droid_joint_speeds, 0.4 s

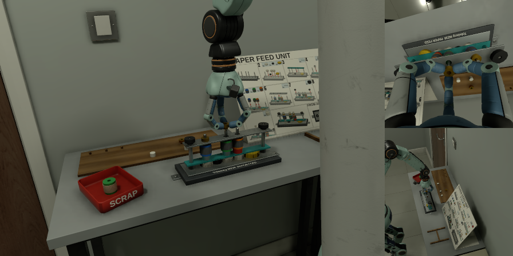R joints -9 20 118 -2 34 -36, 402 65 114, 0 0 -100, 68 73 0, 17, tips 0 -17 132, 15 8 131, -14 8 132. Torso joints 271. Base. Camera -199 371 357, 89 -31 -34, -36 -93 -7

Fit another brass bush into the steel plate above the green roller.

[0.00, 0.02, 0.00, 0.00, -0.02, 0.00, 0.99, 0.000, 0.000, 0.000, 0.000, 0.000, 0.000, 0.000, 0.000, 0.000, 0.000, 0.000, 0.000, 0.000]
